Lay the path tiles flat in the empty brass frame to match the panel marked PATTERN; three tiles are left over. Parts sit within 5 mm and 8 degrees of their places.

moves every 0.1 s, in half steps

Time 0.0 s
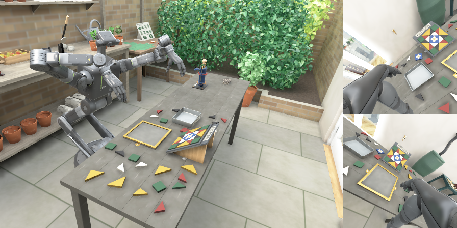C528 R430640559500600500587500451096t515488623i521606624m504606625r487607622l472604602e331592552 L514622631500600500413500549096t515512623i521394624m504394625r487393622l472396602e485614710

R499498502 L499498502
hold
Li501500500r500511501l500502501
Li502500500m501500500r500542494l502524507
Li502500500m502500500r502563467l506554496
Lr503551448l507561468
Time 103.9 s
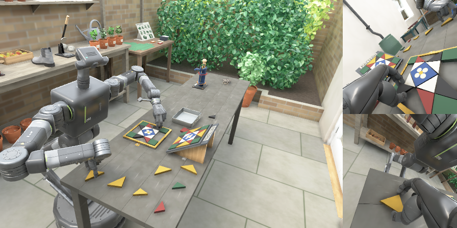C528 R420694458500600500437500578049t515514624i524578625m506580625r490540566l479539560e370644410 L493690564513594467466535587021t515474625i525438626m506436625r490457556l478458551e443641669

R500516500t500504500i500495500m500495500 L499518497
R500508500t500504500 L501510496
Rt500503500i500496500m500496500
Rt500503500i500496500m500496500 L499500497
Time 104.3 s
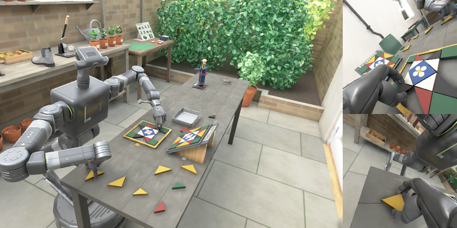C528 R420697458500600500437500578040t515518624i524573625m506575625r490540566l479539560e370645410 L493693564513594467466535587021t515474625i525438626m506436625r490457556l478458551e444641669

R500500500t500499500m500496500
Rt500501500i499501500m501500500
Rt501508499i499499500m500498499r500501498l500500499
Rt501514498i499496500m500496499r500500497l500500497
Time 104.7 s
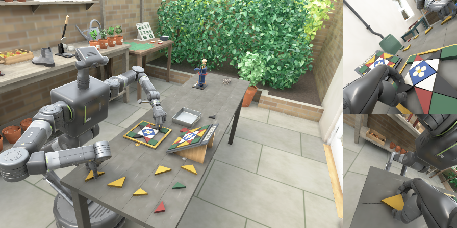C528 R420697458500600500437500578038t515519624i524572625m506573625r490540565l479539559e370645410 L493693564513594467466535587021t515474625i525438626m506436625r490457556l478458551e444641669

Rt501515497i499494499m500495498l501500497
R498494499i499492499m500493499r500500497 Lt501492498i499504499m500503499
R498484499m500492498r500500497l501501497 L499504497500502500500t500501500i500501500m500501500
R504472508500502500500t501513498 Li500499500m500499500
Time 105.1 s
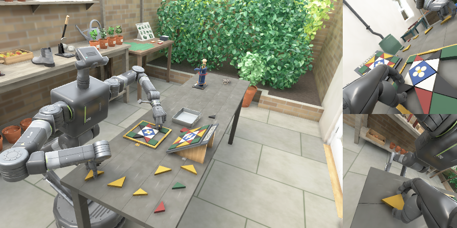C528 R420695458500600500437500578036t515521624i524572625m506573625r490540561l479540555e370644410 L493693564513594467467535587023t515475624i525437626m507436625r490457556l478458551e444641669

R516460523500510500500r500500497l500500498 Lt500502500i500499500m500498500
R536450554500522500500m500493498r500500497l500500498 L500502500t501502500i500498499
R559442587500538500500e561476506 L500494500t501503500i500497499m500498499
R575450610500546500500e584474512 L516478494508496506500t501509500i500488499m500491499r500501502l500501501
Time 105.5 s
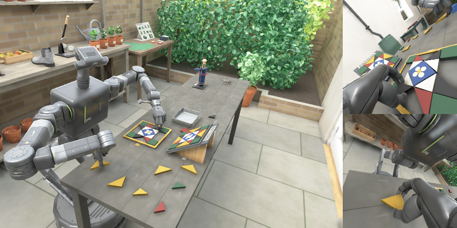C528 R428686470500600500451500587036t515520624i524571625m506572625r490540559l479540553e376642411 L493692563512594468467535588028t515477624i525434625m507433625r490457556l478458551e445641668

R575470613500548500500t501514497r500501498l500501498e582476515 L545456487525482513500t501516500i499483500m500486500r500502506l501503503
R572488611501548498500 L574438481539470517500t500514500i499484500m500485501l501502505
R575496613501548498500 L582432479544466521500t500507500l500501503
R578500620503552499500r499501499l500501499e596486537 L573440482540468520500r500500502l500500502
